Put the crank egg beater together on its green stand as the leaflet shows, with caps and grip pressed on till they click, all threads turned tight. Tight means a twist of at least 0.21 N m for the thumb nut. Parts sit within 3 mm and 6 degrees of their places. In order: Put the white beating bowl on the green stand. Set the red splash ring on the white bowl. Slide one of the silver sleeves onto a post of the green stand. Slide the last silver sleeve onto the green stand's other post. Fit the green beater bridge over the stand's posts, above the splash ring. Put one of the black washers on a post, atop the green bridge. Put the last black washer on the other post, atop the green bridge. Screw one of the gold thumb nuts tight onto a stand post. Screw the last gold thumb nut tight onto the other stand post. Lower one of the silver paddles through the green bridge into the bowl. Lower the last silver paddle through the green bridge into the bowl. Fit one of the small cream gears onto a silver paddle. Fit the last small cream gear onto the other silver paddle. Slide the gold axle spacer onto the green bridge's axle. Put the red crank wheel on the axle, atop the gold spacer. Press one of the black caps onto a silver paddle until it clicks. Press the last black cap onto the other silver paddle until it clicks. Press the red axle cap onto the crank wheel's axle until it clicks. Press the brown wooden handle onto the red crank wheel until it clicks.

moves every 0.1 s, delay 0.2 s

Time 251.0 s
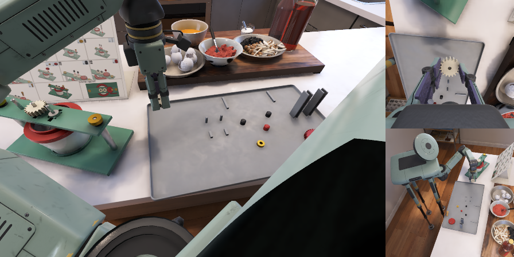C550 R472568334500600501470500595038e412540273 E460550

R445485488500501501500e495490457
R444487489e495496462
R445489489500501501500e498495466
R444491489e500495468
R444492488500501501500e500497473
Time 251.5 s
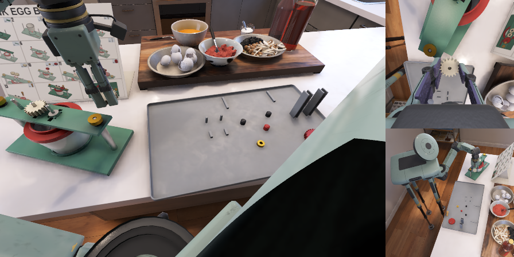C550 R444560328501600500472500596038e409537252 E460550

R445493489500501500500e502494475
R447495489e503494480
R459497492
R471498494
R486499498
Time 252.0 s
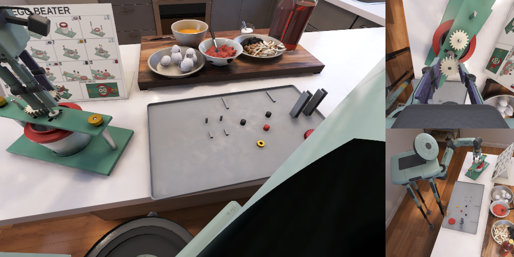C550 R416557321501600500474500596038e409536240 E460550

hold
hold
hold
R507502502
R513504504500500501500
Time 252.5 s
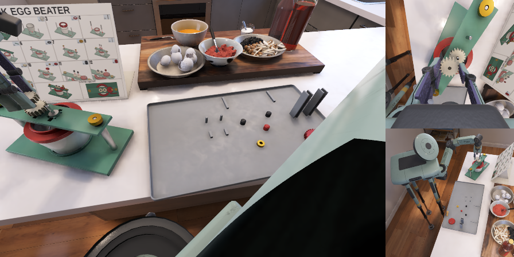C550 R410556320500600500474500596038e409536240 E460550

R516506505
R514507504
R509508502
R503507501
R500508500
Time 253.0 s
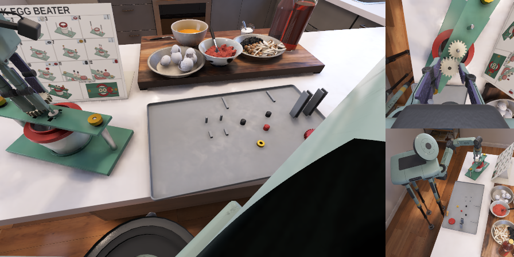C550 R416559322499600500474500596038e409536241 E460550

R499508500
R500509500
R500510500
R500511500
R500510500
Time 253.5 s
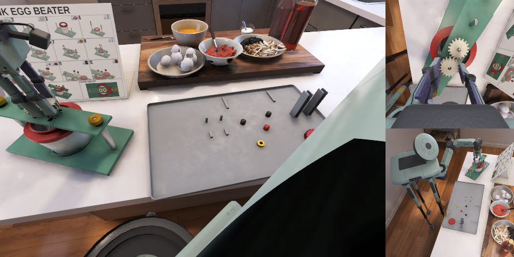C550 R417564322499600500474500596038e408538240 E460550

R500506500
hold
hold
R500501500500500500512
hold
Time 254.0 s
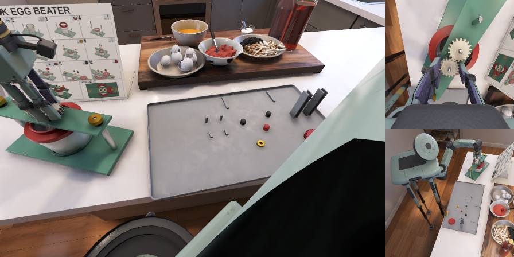C550 R417567322499600500474500596038e407540239 E460550

hold
hold
hold
hold
R501495500
R503485500
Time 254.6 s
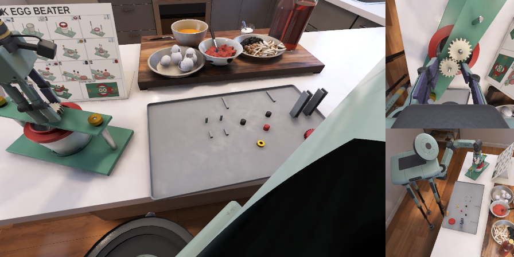C550 R417567322499600500474500596051e407540239 E460550

R515481500500501500486
R535487500
R551494500499501500500
R557499500499501500500
R557502500500501500500
